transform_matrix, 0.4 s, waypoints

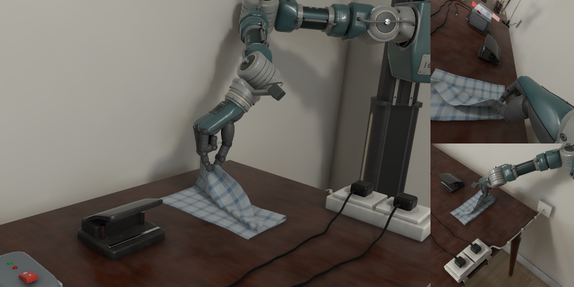R 427 -632 75, 3 -1 -100, 41 -91 2, 0, tips 15 40 124, 16 55 124, 7 45 62, -10 43 56, -22 42 51. Camera 1310 -688 365, -96 6 -26, 5 100 6
matrix: 0.913 0.408 0.025 0.427 0.408 -0.913 -0.006 -0.632 0.021 0.016 -1.000 0.075; gripper: 0.000; thumb: 0.015 0.040 0.124; index: 0.016 0.055 0.124; middle: 0.007 0.045 0.062; ring: -0.010 0.043 0.056; little: -0.022 0.042 0.051

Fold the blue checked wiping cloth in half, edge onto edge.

matrix: 0.954 0.298 0.023 0.440 0.298 -0.954 -0.008 -0.667 0.019 0.015 -1.000 0.072; thumb: 0.016 0.047 0.121; index: 0.017 0.047 0.121; middle: 0.007 0.045 0.063; ring: -0.010 0.042 0.056; little: -0.021 0.041 0.052
